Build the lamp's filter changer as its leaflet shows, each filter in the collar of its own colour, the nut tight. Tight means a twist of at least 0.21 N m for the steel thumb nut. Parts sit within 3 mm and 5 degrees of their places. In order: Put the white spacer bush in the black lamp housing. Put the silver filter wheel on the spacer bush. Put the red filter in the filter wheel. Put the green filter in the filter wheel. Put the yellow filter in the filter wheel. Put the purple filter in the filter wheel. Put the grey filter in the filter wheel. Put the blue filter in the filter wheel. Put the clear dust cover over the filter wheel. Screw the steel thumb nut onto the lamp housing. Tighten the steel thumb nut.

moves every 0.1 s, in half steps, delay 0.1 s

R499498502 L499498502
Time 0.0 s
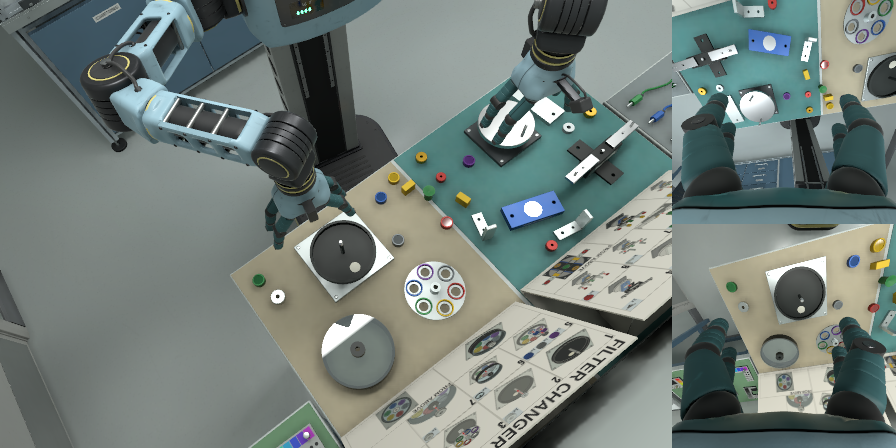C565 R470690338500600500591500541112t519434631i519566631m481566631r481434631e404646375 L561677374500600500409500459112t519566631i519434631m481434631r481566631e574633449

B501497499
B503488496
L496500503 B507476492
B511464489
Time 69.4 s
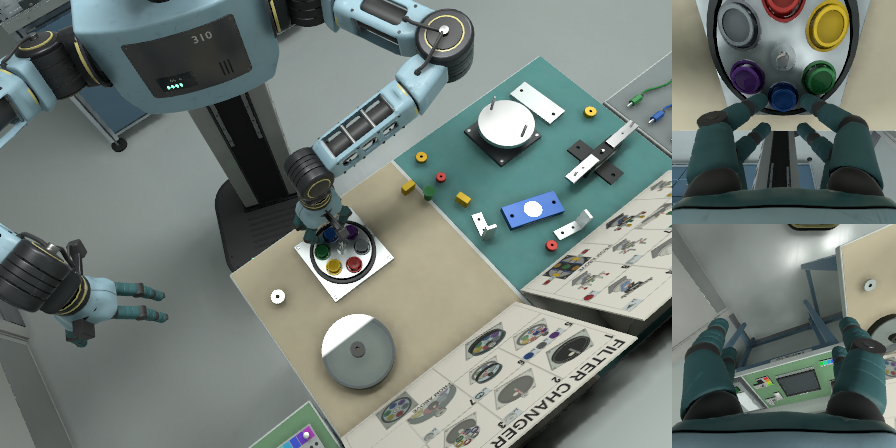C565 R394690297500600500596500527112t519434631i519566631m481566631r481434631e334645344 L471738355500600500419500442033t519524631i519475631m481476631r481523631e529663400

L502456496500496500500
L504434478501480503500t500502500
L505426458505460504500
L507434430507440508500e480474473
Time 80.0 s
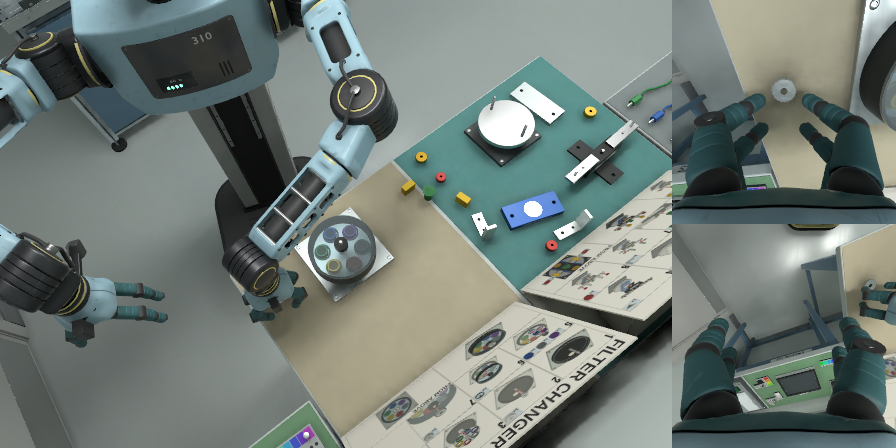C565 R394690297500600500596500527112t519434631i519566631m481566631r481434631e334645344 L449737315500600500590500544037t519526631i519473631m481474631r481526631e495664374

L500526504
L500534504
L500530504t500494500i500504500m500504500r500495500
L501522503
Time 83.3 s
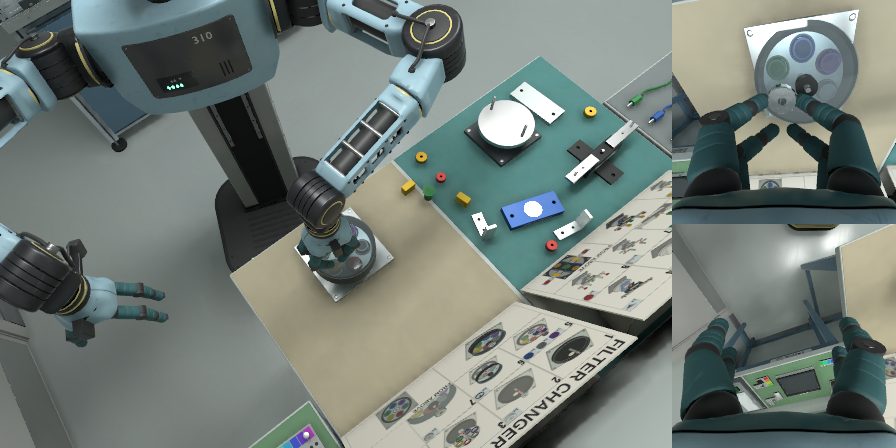C565 R394690297500600500596500527112t519434631i519566631m481566631r481434631e334645344 L479724337500600499588501548025t519519632i519478631m481487629r481511629e526655397

L515506514i500513496m500503499r500497498
Lt500492497i500511496m500499500r500500499
L501500503t500494498i500509497m500496501r500504501
Lt500495499i500508498r500505502
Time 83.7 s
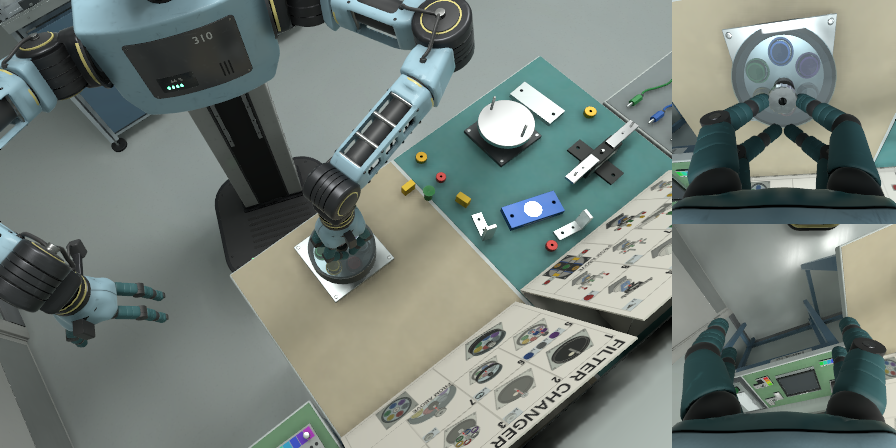C565 R394690297500600500596500527112t519434631i519566631m481566631r481434631e334645344 L482725339500600500587500549024t519518631i519478631m481490628r481508627e527655399

Lt500494498i500512496m500499500r500501501
Lt500491497i500516495m500505499r500495499
L501502503t500490497m500505498r500494498
L504506502r500496498
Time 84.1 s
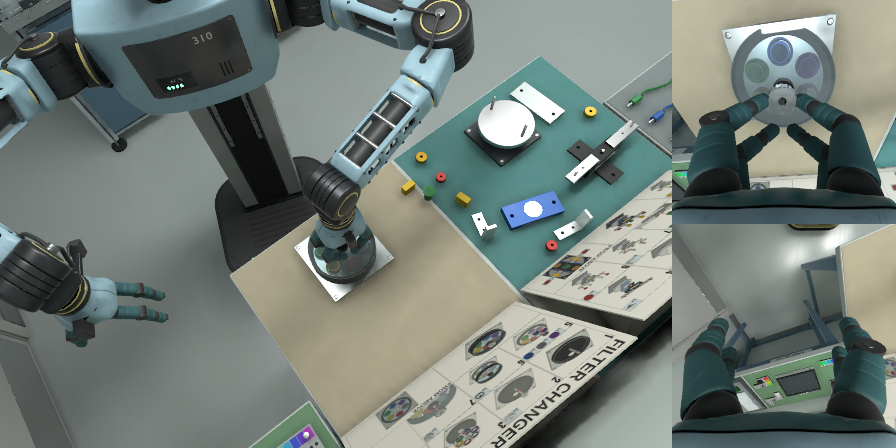C565 R394690297500600500596500527112t519434631i519566631m481566631r481434631e334645344 L482725339500600500587500549024t519518631i519478631m481489628r481509628e527655399

L504508502t500492498i500514496m500501500r500500499
L504508502t500493498i500511497m500497501r500503501
L501508503t500494498i500510497m500496502r500505502
Lt500495499i500509498m500495502r500505502
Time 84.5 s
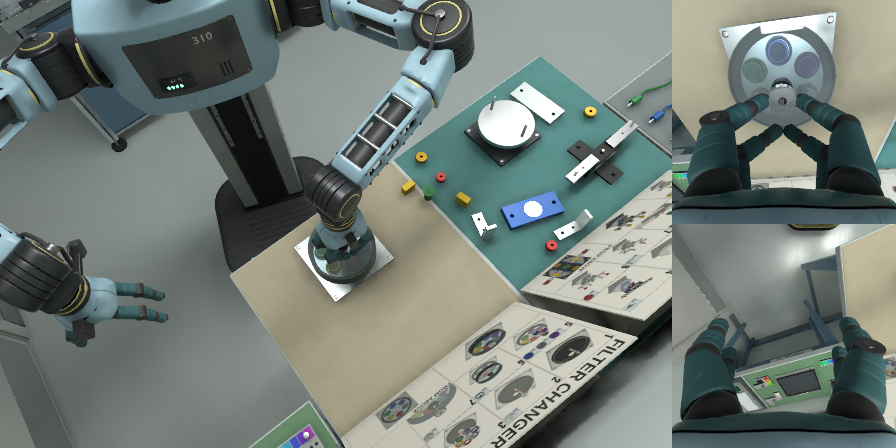C565 R394690297500600500596500527112t519434631i519566631m481566631r481434631e334645344 L483726339500600500587500549024t519518631i519478631m481491627r481507627e527656399

L499504502i500508498
Li500509498
Lt500495498
hold
hold
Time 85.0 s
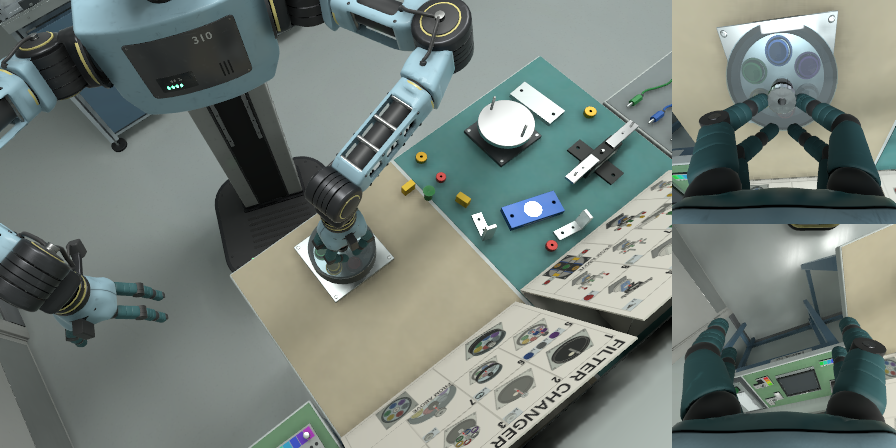C565 R394690297500600500596500527112t519434631i519566631m481566631r481434631e334645344 L483727339500600500587500549025t519518631i519477631m481486629r481512629e527656399

L494500499500546500500t500494498i500513496m500502499r500498499
L486500498500594500500t500491497i500517494m500507497r500493497
L478500496500632500500t500489496i500519493m500509496r500491496
L476500499500642500500i500520493
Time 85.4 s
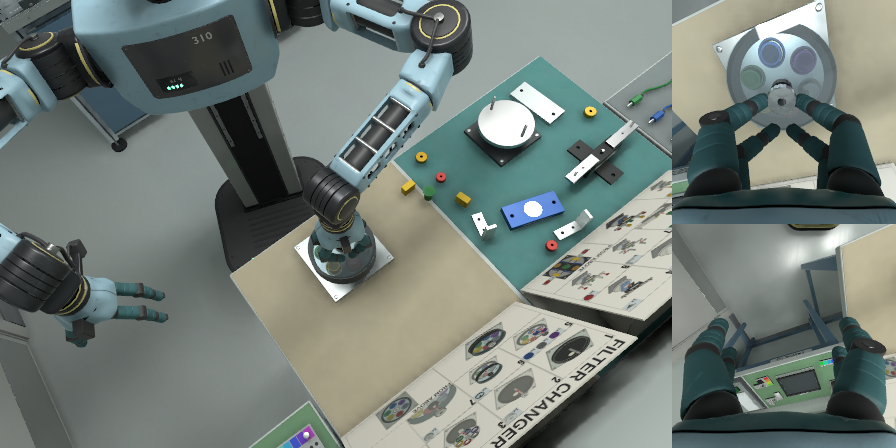C565 R394690297500600500596500527112t519434631i519566631m481566631r481434631e334645344 L481727338500600500599500510024t519518631i519478631m481491627r481507627e527657398

L475500506500646500500t500490497i500518494m500503499r500497499e491502487
Re504506497 L477500511500646500500i500517494m500501500r500499500e494498490
L480500515500646500500e497496496
L482500518499646502500t500492497i500515495m500499500r500501500
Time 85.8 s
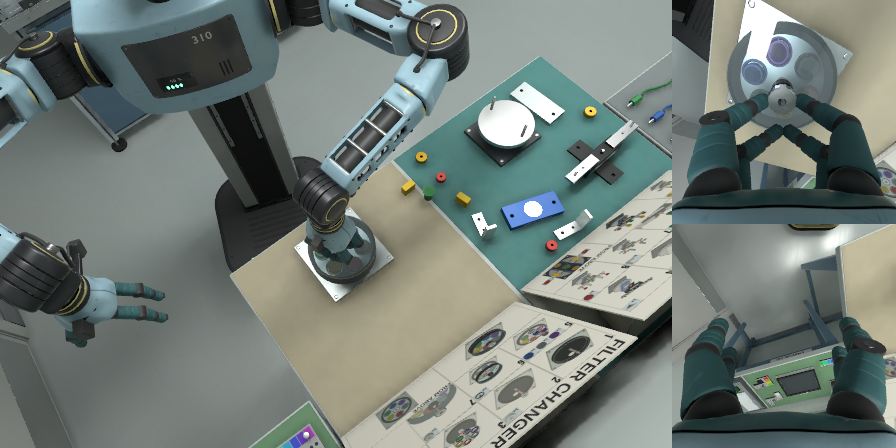C565 R394690297500600500596500527112t519434631i519566631m481566631r481434631e334645344 L477727339500600500580500440024t519518631i519478631m481492627r481506627e526657396

L487500523499646502500t500492498i500514496m500499501r500501501
L490500526500646500500t500493498i500513496m500498501r500502501
L496500527500646500500i500514496
L500500527500646500500i500513496e509498513
